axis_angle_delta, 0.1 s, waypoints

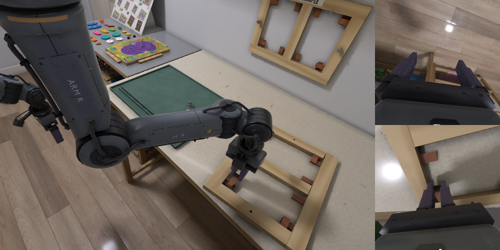R 344 -451 834, 0 0 -100, 2 -100 0, 18. L 61 269 694, 0 0 -100, 0 100 0, 94. Base. Camera -62 -555 1395, 57 44 -69, 66 -75 6

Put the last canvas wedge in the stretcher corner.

right position: 0.0 0.1 -1.0; rotation: 0.00 -0.03 1.00 0.8; gripper: 1.7
left position: 0.1 0.0 0.0
base: 0.0 0.0 0.0
